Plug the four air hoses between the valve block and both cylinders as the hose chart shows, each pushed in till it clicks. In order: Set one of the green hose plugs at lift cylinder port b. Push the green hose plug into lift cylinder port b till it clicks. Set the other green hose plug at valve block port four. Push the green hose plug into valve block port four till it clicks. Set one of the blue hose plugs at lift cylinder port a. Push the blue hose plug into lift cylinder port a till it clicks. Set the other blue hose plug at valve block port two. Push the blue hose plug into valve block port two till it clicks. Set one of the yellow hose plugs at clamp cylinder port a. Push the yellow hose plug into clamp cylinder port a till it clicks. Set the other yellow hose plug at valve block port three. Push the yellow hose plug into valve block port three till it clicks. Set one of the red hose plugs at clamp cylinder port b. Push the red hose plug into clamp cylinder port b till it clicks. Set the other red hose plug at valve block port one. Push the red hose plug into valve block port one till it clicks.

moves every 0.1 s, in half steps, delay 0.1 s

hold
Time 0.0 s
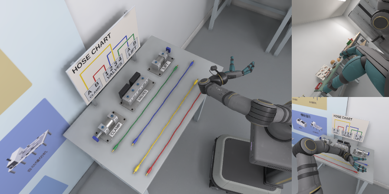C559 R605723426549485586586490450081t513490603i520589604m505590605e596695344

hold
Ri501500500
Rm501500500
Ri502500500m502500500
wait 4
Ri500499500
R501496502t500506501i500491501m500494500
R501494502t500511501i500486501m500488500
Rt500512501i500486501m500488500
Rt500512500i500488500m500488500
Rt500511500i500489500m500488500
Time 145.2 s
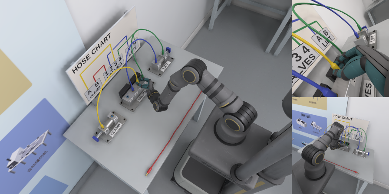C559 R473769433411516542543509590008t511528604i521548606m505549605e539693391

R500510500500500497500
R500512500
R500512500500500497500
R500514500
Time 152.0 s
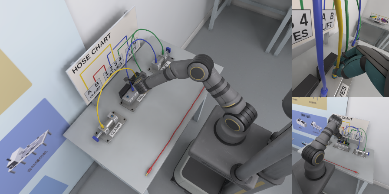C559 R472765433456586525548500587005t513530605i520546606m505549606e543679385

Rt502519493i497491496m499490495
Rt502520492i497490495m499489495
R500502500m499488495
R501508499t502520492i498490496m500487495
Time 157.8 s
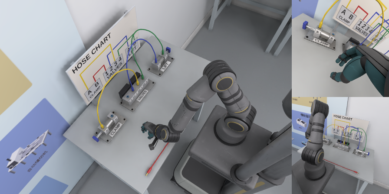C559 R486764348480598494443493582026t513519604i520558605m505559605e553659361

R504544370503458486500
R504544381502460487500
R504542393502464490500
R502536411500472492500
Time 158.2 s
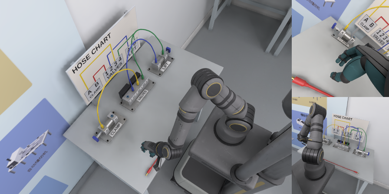C559 R487771327489599492425497566026t513519604i520558605m505559605e543665358

R504528429500478494500
R502518456499486496500
R502508479
hold
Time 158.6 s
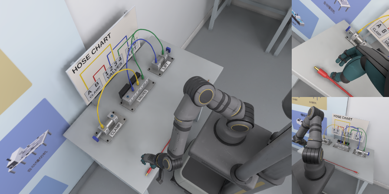C559 R488776315494599492418500557026t513519604i520558605m505559605e537670354

hold
R500498500500500500500
hold
hold
R500500503
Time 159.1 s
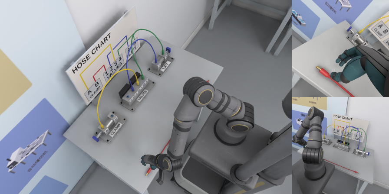C559 R488776315494599491417500556026t513519604i520558605m505559605e537671354

R500506500
R500518497
R499530493
R499542490e469538494
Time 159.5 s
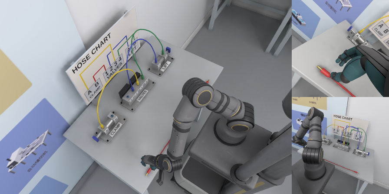C559 R488777314494599491417500556026t513519604i520558605m505559605e536671353

R499546490
R497548494
R499542496
R500536497
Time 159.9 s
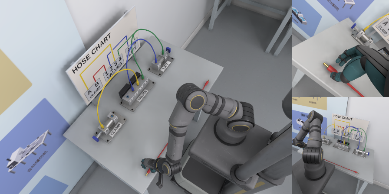C559 R487785313495599491417500556026t513519604i520558605m505559605e531677352

R500524500
R501514501
hold
Rt500504500i500496500m500497501
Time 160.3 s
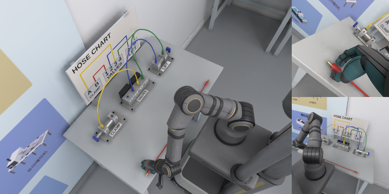C559 R487788312494599492417500556026t513520604i520558605m505558604e529681351

hold
Ri500496500
Rt500504500i500496500m500497501
Rt500505500i500496500m500497501
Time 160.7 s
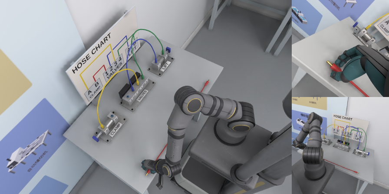C559 R487788312494599492417500556021t513521604i520554605m506556604e529681351

Ri500495500m500496501
Rt500505500i500495500
Rt500506500i500495500m500496501
Ri500495500m500496501
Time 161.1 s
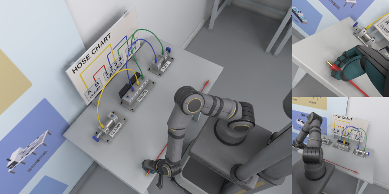C559 R487788312494599492417500556015t513523605i520549605m506553605e529681351

Rt500503500i500499500m500496501
Rt500502499m500496500
Rm500495500
hold
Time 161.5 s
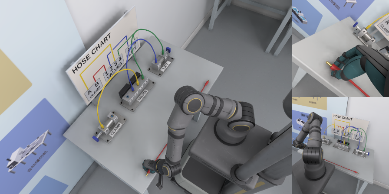C559 R487788312494599491417500556012t513523605i520548606m506548605e529681351

Rt500508498i500497499m499500500
Rt501517495i499493497m499497498
Rt502524492i498490496m499494497
Rt502525491i498490496m500492496
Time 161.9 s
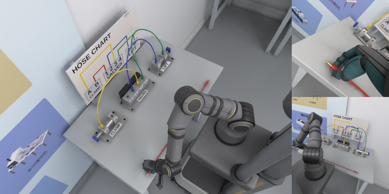C559 R487788312494599491417500556009t513525604i520546605m505547604e529681351

hold
Rt502523492i497489496
hold
hold
hold
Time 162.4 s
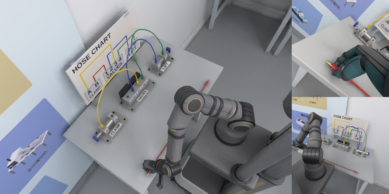C559 R487788312494599491417500556008t513526604i520547605m506547604e529681351

R494488508507500496500
R490468513516498490500
R481446518524496485500
R479432524530494482500
